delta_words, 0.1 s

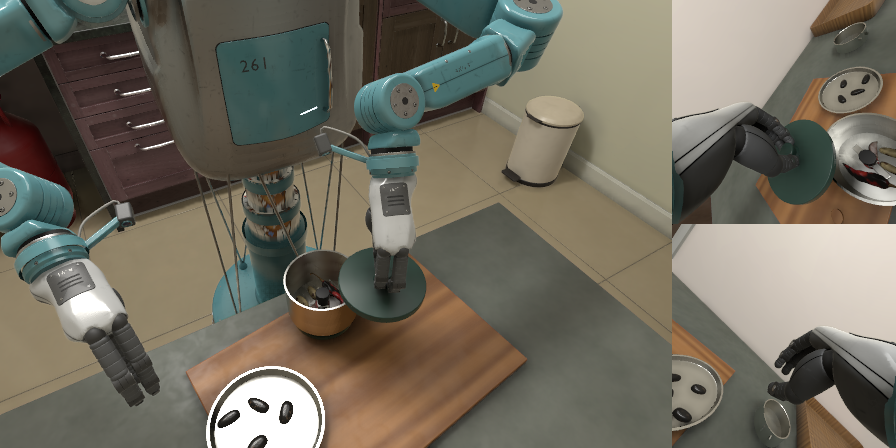R -203 439 214, 30 87 -39, 54 -49 -69, 23, tips 15 28 124, 23 66 125, 6 66 126. L 66 476 389, 0 100 0, -14 0 99, 15, tips 15 -33 124, 24 -62 125, 7 -63 126. Base. Camera 633, 0 70 71, 100 0 0

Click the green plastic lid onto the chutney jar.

R right 0 tipaway 0 close 1t500500500i500500500m500500500 L left 43 down 1 away 13 tipaway 0 close 14t501481494i499507498m499513495
